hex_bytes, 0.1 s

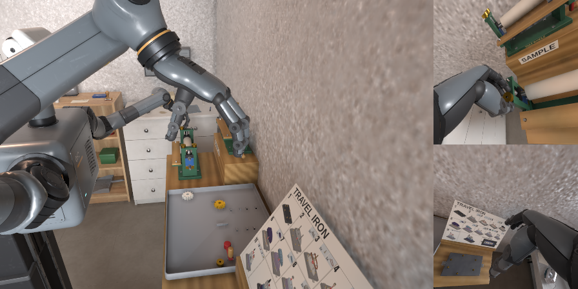R -18 185 405, 0 100 0, 98 0 -21, 96, tips 17 -13 122, 29 106 123, 6 107 125, -18 107 121. L -195 577 1411, 0 100 0, -89 0 -46, 25, tips 17 -26 124, 25 -68 125, 6 -67 125, -13 -40 67. Base. Camera 775, 0 44 90, 100 -1 0

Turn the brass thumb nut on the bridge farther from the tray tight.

800800800800800800000800800800800800800800800800800800800800800800800800800F178007EF8017FD821801800828801800800800800800800
